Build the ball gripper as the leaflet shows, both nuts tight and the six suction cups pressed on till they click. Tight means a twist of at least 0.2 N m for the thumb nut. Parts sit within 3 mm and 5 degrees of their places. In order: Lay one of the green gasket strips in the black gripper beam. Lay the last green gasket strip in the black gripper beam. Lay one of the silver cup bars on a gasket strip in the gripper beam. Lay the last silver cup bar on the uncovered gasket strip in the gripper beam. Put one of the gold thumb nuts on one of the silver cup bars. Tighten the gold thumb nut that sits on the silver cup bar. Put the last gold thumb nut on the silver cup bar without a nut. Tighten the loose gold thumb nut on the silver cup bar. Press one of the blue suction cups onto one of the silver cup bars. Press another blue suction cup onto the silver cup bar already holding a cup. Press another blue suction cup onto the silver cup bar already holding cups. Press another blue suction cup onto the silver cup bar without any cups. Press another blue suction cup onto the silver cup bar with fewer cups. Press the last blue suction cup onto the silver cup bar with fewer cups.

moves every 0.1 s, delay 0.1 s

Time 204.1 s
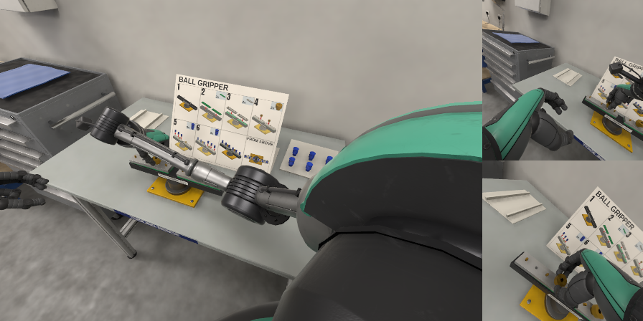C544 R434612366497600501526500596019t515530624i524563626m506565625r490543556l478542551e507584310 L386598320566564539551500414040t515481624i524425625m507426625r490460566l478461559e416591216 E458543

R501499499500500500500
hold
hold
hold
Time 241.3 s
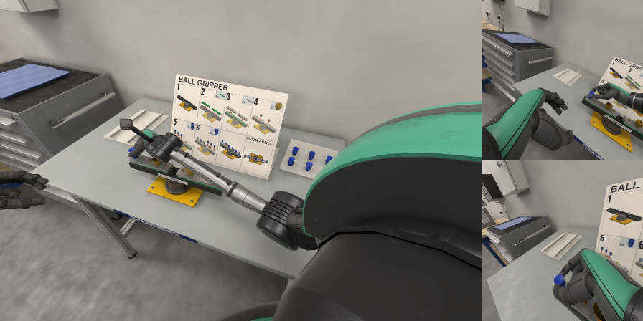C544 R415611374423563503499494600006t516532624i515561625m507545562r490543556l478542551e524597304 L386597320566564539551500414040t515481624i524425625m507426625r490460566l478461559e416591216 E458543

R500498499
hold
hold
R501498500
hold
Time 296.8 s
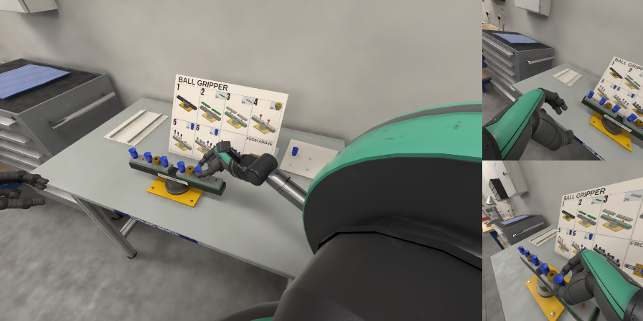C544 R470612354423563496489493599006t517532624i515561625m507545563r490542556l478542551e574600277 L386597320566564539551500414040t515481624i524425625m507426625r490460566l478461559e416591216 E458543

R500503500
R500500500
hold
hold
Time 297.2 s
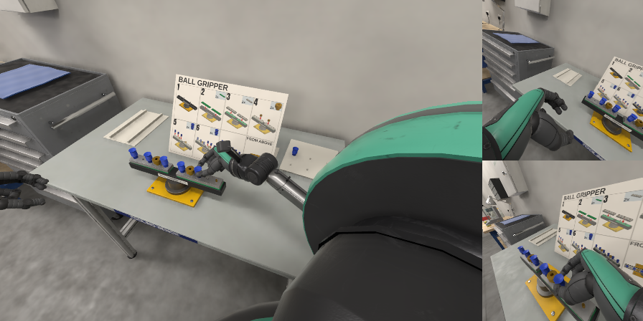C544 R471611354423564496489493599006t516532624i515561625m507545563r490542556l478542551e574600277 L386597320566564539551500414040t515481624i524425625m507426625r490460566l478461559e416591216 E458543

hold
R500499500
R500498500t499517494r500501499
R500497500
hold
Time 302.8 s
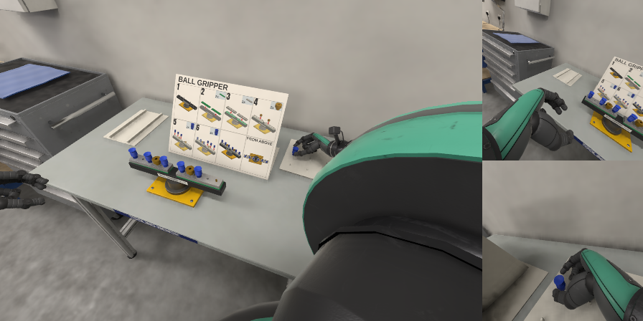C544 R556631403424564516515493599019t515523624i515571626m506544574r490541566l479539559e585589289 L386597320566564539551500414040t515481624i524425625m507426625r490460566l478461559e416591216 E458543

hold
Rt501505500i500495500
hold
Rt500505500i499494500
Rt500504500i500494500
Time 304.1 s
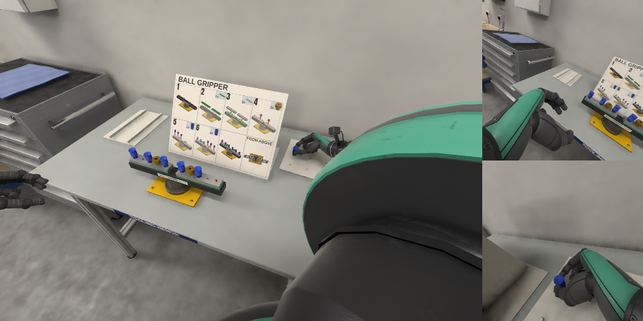C544 R556631403425564516515493599006t515531624i516560625m506544571r490540563l479539557e586589289 L386597320566564539551500414040t515481624i524425625m507426625r490460566l478461559e416591216 E458543

Rm500500497l501501498
Rm500500497r500500497l500500498
hold
R500498500m500500497r500500497l500500498
R500487500
R500474499m500500497r499501498l500501498
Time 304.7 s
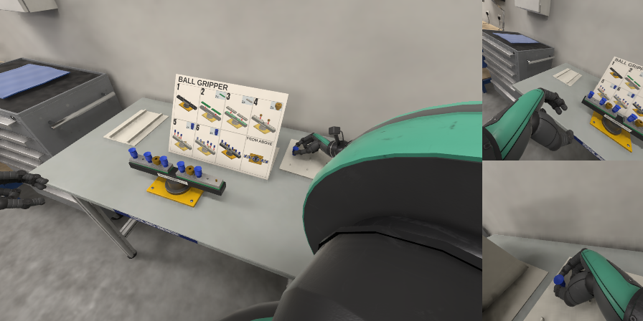C544 R556631403425564516515493599006t515531624i516560625m506544567r491540559l479540553e586589289 L386597320566564539551500414040t515481624i524425625m507426625r490460566l478461559e416591216 E458543

R499460495500498500500
R497452489500494501500
R494451479500492501500m500501498r500501499l500501499
R489455470500491501500
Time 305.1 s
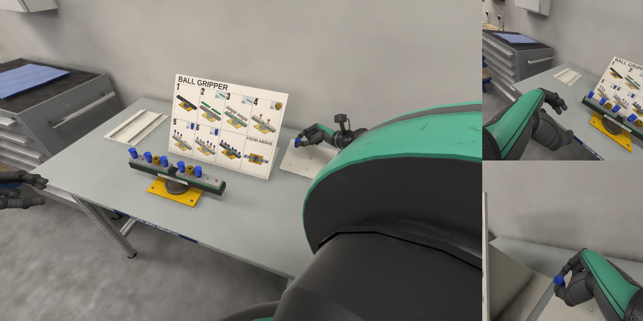C544 R556618401424564514512493599006t515531624i516560625m506544564r490541557l479541551e591584286 L386597320566564539551500414040t515481624i524425625m507426625r490460566l478461559e416591216 E458543

R484463461500491500500e516489473
R479470456500490501500r500502499
R474479453499490501500
R469485453500490501500
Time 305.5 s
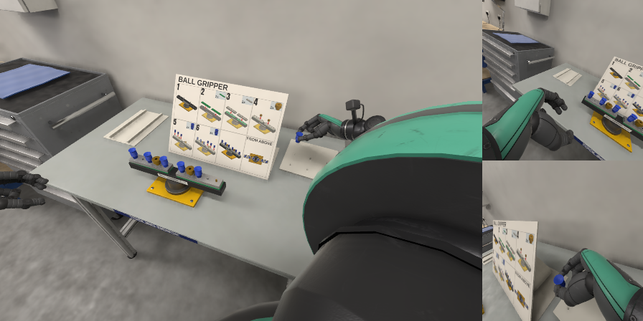C544 R551604388423564506501493600007t515531624i516560625m506545562r490542556l478542551e598580276 L386597320566564539551500414040t515481624i524425625m507426625r490460566l478461559e416591216 E458543

R464492455500490501500
R460496458500490501500e501499478
R456499463499490501500
R452500467500490501500
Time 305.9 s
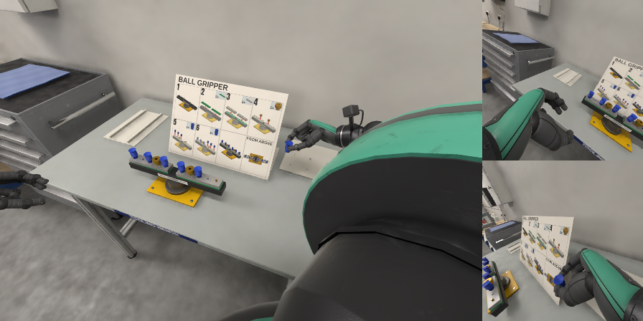C544 R536598367423564495487492599007t515531624i516560625m506545562r490543556l478542551e598580265 L386597320566564539551500414040t515481624i524425625m507426625r490460566l478461559e416591216 E458543

R449500472500490501500
R446499476500491500500
R444499481500491500500e501499521
R443500486500491500500e499500530
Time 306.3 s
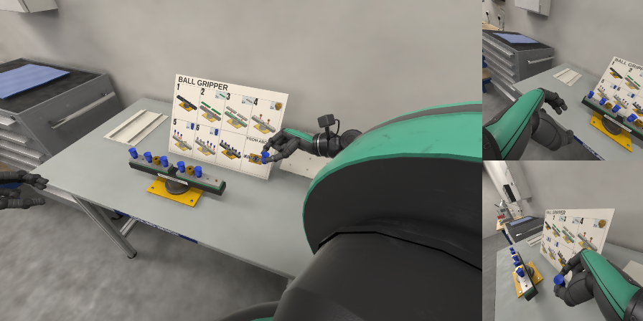C544 R516598355424563485474493596007t515531624i516560625m506545562r490543556l478542551e598580265 L386597320566565539551500414040t515481624i524425625m507426625r490460566l478461559e416591216 E458543

R446503491500491501500e496502535
R451505495500492501500
R459511498500493500500
R467514499500495500500
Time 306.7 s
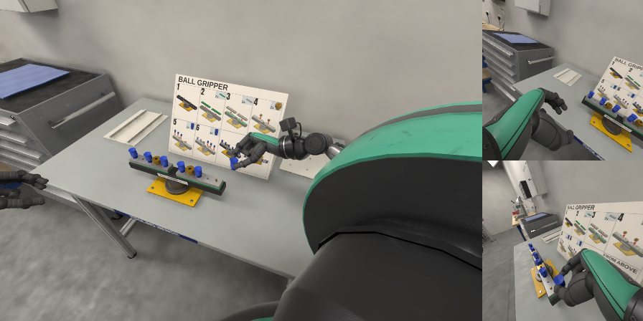C544 R497599350426563476464493593007t515531624i516561625m506545562r490543556l478542551e597580277 L386597320566565539551500414040t515481624i524425625m507426625r490460566l478461559e416591216 E458543

R478517500500496500500
R487516500500497500500
R495511501
hold
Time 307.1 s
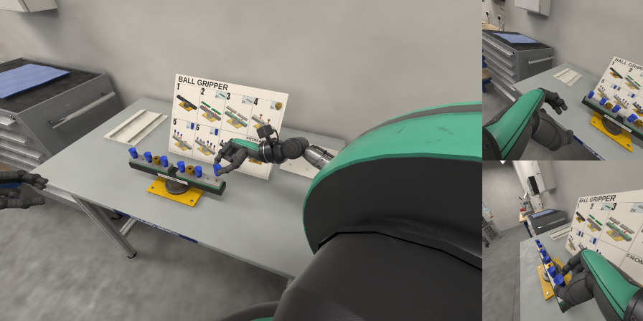C544 R485605349428563470457493590007t515531624i516561625m506545562r490543556l478542551e593582285 L386597320566565539551500414040t515481624i524425625m507426625r490460566l478461559e416591216 E458543

hold
R500499500
hold
Rt503517495
hold
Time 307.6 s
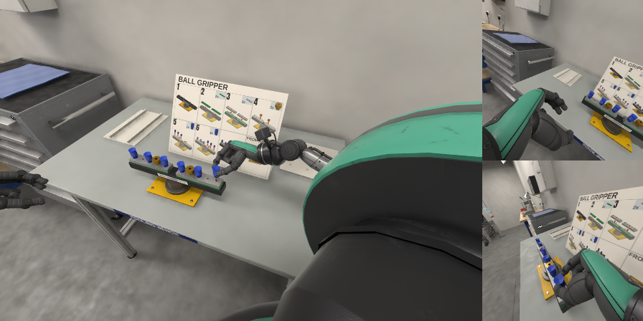C544 R484606350428563470456493590007t515531624i516561625m506545562r490543556l478542551e593583286 L386597320566564539551500414040t515481624i524425625m507426625r490460566l478461559e416591216 E458543

hold
R500502499500500499500
R499504498499499499500
R498505498499499498500
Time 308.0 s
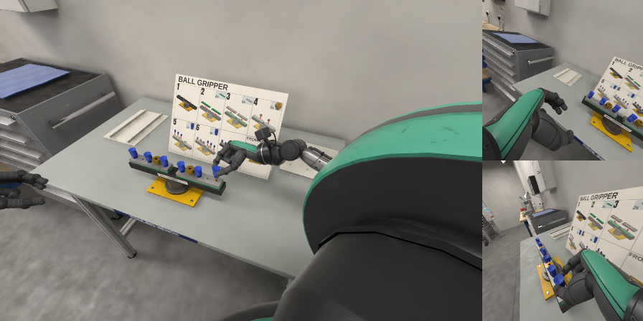C544 R484607349428563470456493590007t516531624i516561625m506545562r490543556l478542551e593583286 L386597320566564539551500414040t515481624i524425625m507426625r490460566l478461559e416591216 E458543

R498505499
R499505499
R500505499
R500503499
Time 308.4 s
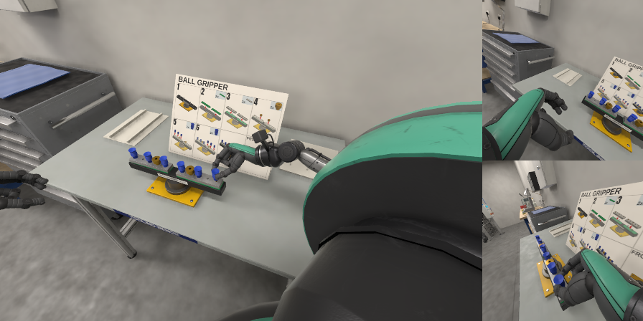C544 R484609349430564469456495589007t516531624i516561625m506545562r490543556l478542551e593583286 L386597320566564539551500414040t515481624i524425625m507426625r490460566l478461559e416591216 E458543

hold
R500501500
hold
hold
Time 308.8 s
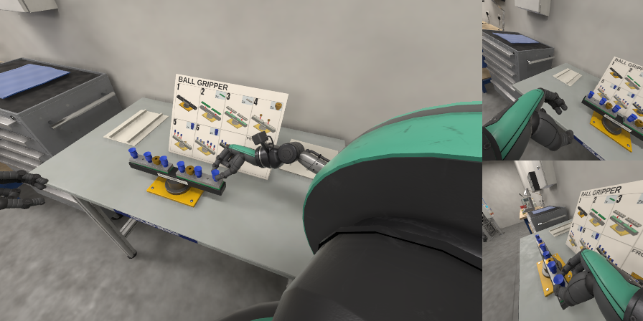C544 R484610349430564469456494589007t516531624i516561625m506545562r490543556l478542551e593583286 L386597320566564539551500414040t515481624i524425625m507426625r490460566l478461559e416591216 E458543

R500503500
R500505500
R500506500
R500508499
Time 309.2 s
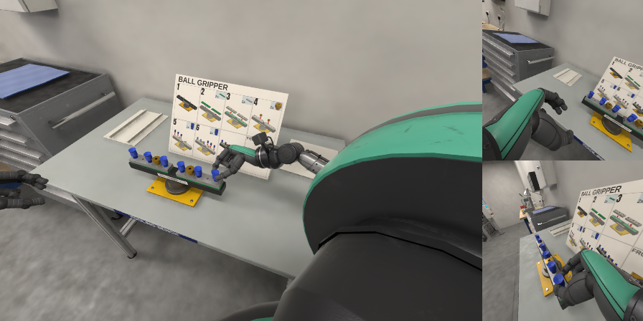C544 R484610349430564469456494589007t517531624i516561625m506545562r490543556l478542551e592583286 L386597320566564539551500414040t515481624i524425625m507426625r490460566l478461559e416591216 E458543

R500509499
R501509499t499516495
R500507499
hold
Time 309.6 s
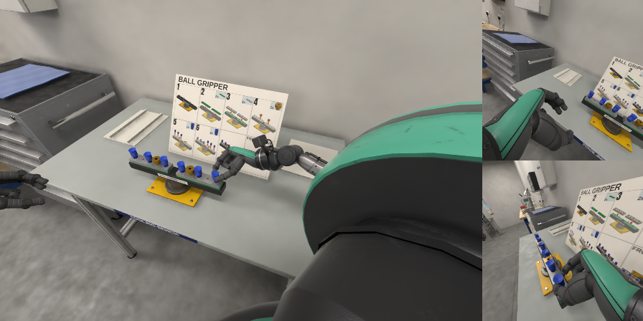C544 R484612349429564469456494589007t519531624i516561625m506545562r490543556l478542551e592583286 L386597320566564539551500414040t515481624i524425625m507426625r490460566l478461559e416591216 E458543

R500503499
R500500499
R500499499
hold
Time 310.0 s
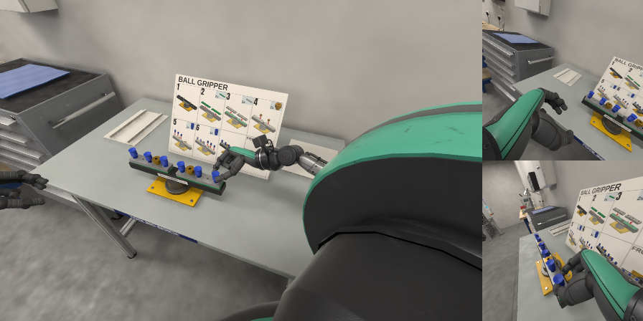C544 R484612349429564469456494590007t518531624i516561625m506545562r490543556l478542551e592583286 L386597320566564539551500414040t515481624i524425625m507426625r490460566l478461559e416591216 E458543

hold
hold
R500499500
R500498500
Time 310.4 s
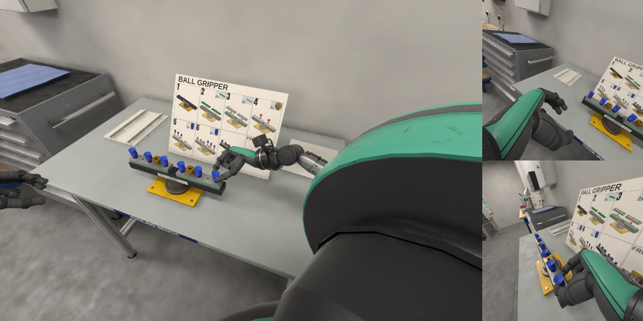C544 R484611349430564469456494589007t517531624i516561625m506545562r490543556l478542551e592583286 L386597320566564539551500414040t515481624i524425625m507426625r490460566l478461559e416591216 E458543

hold
R500498500
hold
hold
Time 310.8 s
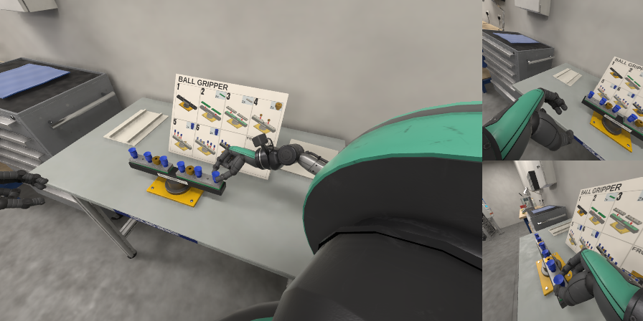C544 R484611349430564469456495589007t516531624i516561625m506545562r490543556l478542551e592583286 L386597320566564539551500414040t515481624i524425625m507426625r490460566l478461559e416591216 E458543

R500499500t500508498i501491497
Rt501500500i501500500
Rt500499500i500501500
R500500500499500500500t500499500i500502500
Rt500498500i499502500
Rt500498500i499502500
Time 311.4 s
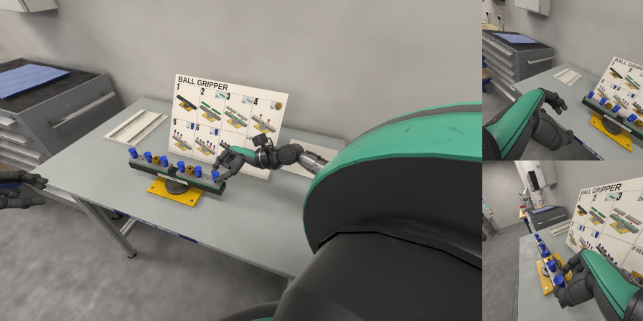C544 R484611349430564469456495590010t516529624i516563626m506545562r490543556l478542551e592583286 L386597320566564539551500414040t515481624i524425625m507426625r490460566l478461559e416591216 E458543

Rt500493500i500507500m500499504r500498504l500499503
Rt500495500i500506500
Rm500499508r500498507l501498506
Rt499501500i499500500m500500506r500500504l500499503
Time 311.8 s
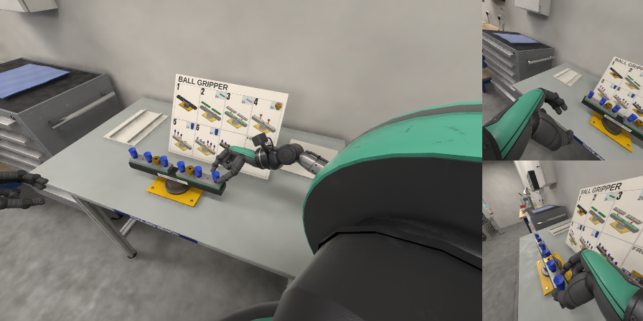C544 R484611349430564468456495590019t516523624i516569626m506544566r490541559l478540553e592583286 L386597320566564539551500414040t515481624i524425625m507426625r490460566l478461559e416591216 E458543

R500493500t499496500i499505500m500500503r500500504
R500481500t500491500i500510500m500500502l500500502
R495470497500498500500t500485500i500515500m500500502r500500502
R486464491500495500500t500483500i500516500m500500504r500500502
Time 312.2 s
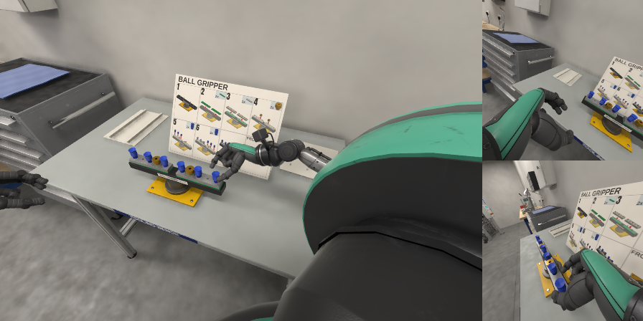C544 R484607349430564468456495589028t515518625i515577626m506544571r490541564l478539557e593583287 L386597320566564539551500414040t515481624i524425625m507426625r490460566l478461559e416591216 E458543

R475464485500490500500l500500502
R467466480500487500500r500499501
R464469478500486500500l501500501
R466472479500487500500
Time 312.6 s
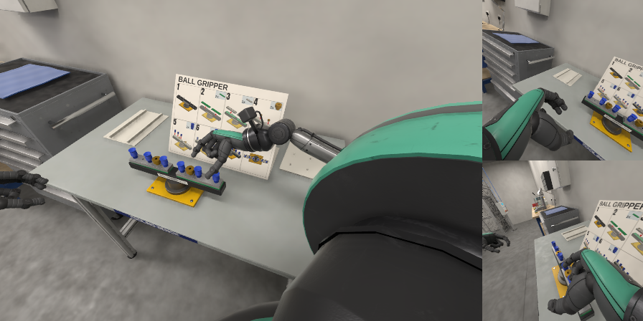C544 R474593342435564459444495582049t515503625i515590626m506544574r490541566l478539559e591580296 L386597320566565539551500414040t515481624i524425625m507426625r490460566l478461559e416591216 E458543

R470476481500488500500e484489532
R475480483500490500500
R480483486500492501500
R483487489500493501500
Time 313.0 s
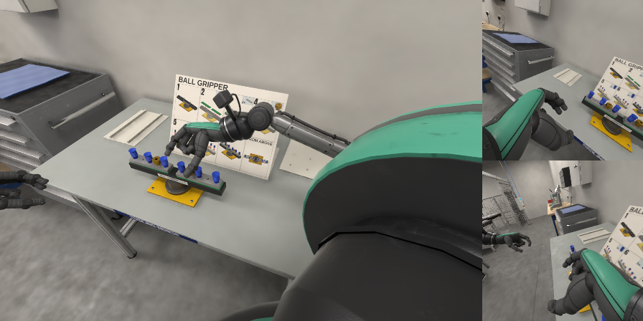C544 R463585334443565450431496573049t515503624i515590626m506544575r490540566l479539559e585576308 L386597320566565539551500414040t515481624i524425625m507426625r490460566l478461559e416591216 E458543

R489491493
R495496497500498500500
hold
hold
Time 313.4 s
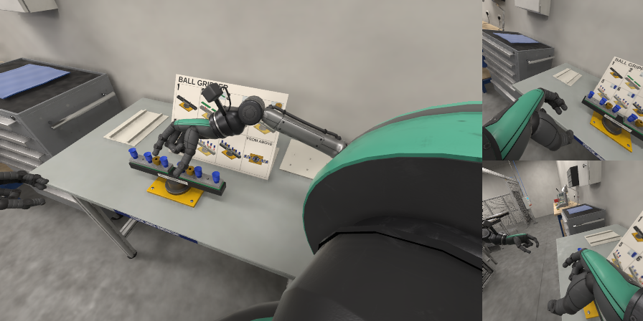C544 R459582331445564447428496569049t515503624i515590626m506544575r490540566l479539559e581576312 L386597320566564539551500414040t515481624i524425625m507426625r490460566l478461559e416591216 E458543

hold
hold
hold
hold
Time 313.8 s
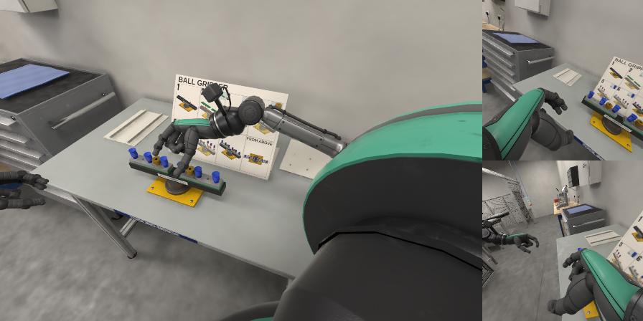C544 R459582331445564447428495569049t515503624i515590626m506544575r490540566l479539559e580576312 L386597320566564539551500414040t515481624i524425625m507426625r490460566l478461559e416591216 E458543

hold
hold
hold
hold
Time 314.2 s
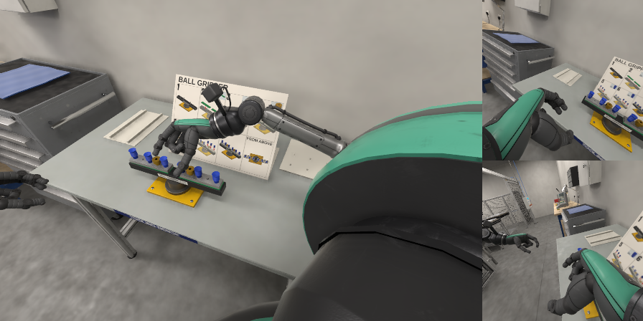C544 R459582331445564447428495569049t515503624i515590626m506544575r490540566l479539559e580576312 L386597320566564539551500414040t515481624i524425625m507426625r490460566l478461559e416591216 E458543

done
